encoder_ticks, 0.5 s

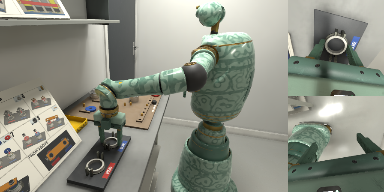R joints -7 12 6 135 122 163 96, 286 -295 767, 0 0 -100, 28 -96 0, 110. L joints 93 101 -99 87 119 -90 -64, 306 652 884, -1 0 -100, -97 -25 1, 61. Torso joints 287. Base. Camera -86 1119 1331, 43 -81 -39, -88 -48 3
1963,2188,2113,3582,3430,3903,3137,110,3107,3202,925,3038,3399,1024,1325,61,287,0,0,2048

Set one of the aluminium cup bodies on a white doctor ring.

1963,2185,2115,3581,3431,3900,3136,110,3159,3212,910,3048,3404,980,1345,73,287,0,0,2048
